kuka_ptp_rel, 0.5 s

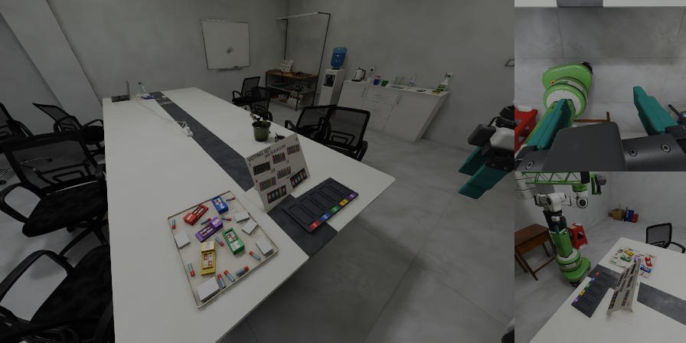R joints 143 97 -73 129 106 -99 -11, 357 -414 450, 0 0 -100, 0 -100 0, 94. Torso joints 509. Base. Head -47 37. Camera 501 131 695, 55 -58 -60, -73 -68 0

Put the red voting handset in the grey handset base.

SET_base({forward 94.7, left -41.5, turn_left -6.18})
